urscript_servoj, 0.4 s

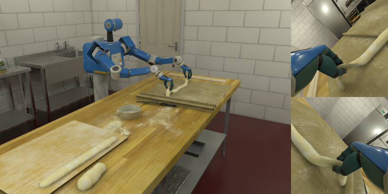R joints 58 33 -47 71 34 -52 38, 776 -108 64, 24 4 -97, 95 17 24, 6, tips 15 28 124, 21 49 125, 4 49 126. L joints 44 41 -20 67 47 -50 2, 775 313 63, 24 -4 -97, -96 17 -24, 4, tips 16 -31 124, 21 -49 125, 4 -50 126. Torso joints 649. Base. Camera 1665 -1998 739, -49 81 -34, 86 51 -1
servoj([1.0079, 0.5800, -0.8199, 1.2356, 0.5850, -0.8998, 0.6575]) # right
rq_move(240) # right
set_thumb([0.015, 0.028, 0.124]) # right
set_index([0.021, 0.049, 0.125]) # right
set_middle([0.004, 0.049, 0.126]) # right
servoj([0.7709, 0.7117, -0.3456, 1.1613, 0.8273, -0.8812, 0.0322]) # left
rq_move(245) # left
set_thumb([0.016, -0.031, 0.124]) # left
set_index([0.021, -0.049, 0.125]) # left
set_middle([0.004, -0.050, 0.126]) # left
set_torso([0.649])
set_base([0.000, 0.000, 0.0000])

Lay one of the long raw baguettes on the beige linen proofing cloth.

servoj([0.9762, 0.5137, -0.8407, 1.1550, 0.5198, -0.8304, 0.6775]) # right
rq_move(254) # right
set_thumb([0.016, 0.041, 0.122]) # right
set_index([0.020, 0.040, 0.122]) # right
set_middle([0.004, 0.044, 0.123]) # right
servoj([0.7463, 0.6565, -0.3695, 1.1073, 0.7871, -0.8045, 0.0286]) # left
rq_move(255) # left
set_thumb([0.016, -0.042, 0.121]) # left
set_index([0.020, -0.042, 0.122]) # left
set_middle([0.004, -0.045, 0.123]) # left
set_base([0.000, 0.000, 0.0001])
